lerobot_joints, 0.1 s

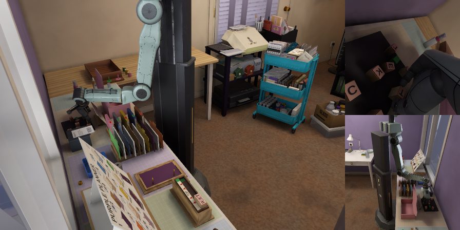R joints 65 5 88 -38 -81 48, 159 -468 43, -25 13 -96, -45 -89 0, 18, tips 20 30 148, 20 82 150, 8 52 89, -13 48 79. Torso joints 715. Base. Camera 1169 617 888, -77 -37 -52, -42 91 -4
{"j1.pos": 65.4, "j2.pos": 5.2, "j3.pos": 88.1, "j4.pos": -37.9, "j5.pos": -80.9, "j6.pos": 47.8, "grip.pos": 15, "thumb_x.pos": 19.7, "thumb_y.pos": 30.4, "thumb_z.pos": 148.3, "index_x.pos": 20.2, "index_y.pos": 82.4, "index_z.pos": 150.3, "middle_x.pos": 7.5, "middle_y.pos": 52.1, "middle_z.pos": 89.2, "ring_x.pos": -13.3, "ring_y.pos": 48.5, "ring_z.pos": 79.4, "t1.pos": 714.6, "forward.pos": 0.0, "left.pos": 0.0, "turn_left.pos": 0.0}

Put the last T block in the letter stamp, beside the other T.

{"j1.pos": 65.3, "j2.pos": 5.2, "j3.pos": 88.0, "j4.pos": -37.9, "j5.pos": -80.8, "j6.pos": 47.9, "grip.pos": 15, "thumb_x.pos": 19.7, "thumb_y.pos": 31.5, "thumb_z.pos": 148.3, "index_x.pos": 20.1, "index_y.pos": 80.2, "index_z.pos": 150.2, "middle_x.pos": 7.4, "middle_y.pos": 52.2, "middle_z.pos": 89.4, "ring_x.pos": -13.3, "ring_y.pos": 48.9, "ring_z.pos": 79.3, "t1.pos": 714.6, "forward.pos": 0.0, "left.pos": 0.0, "turn_left.pos": 0.0}
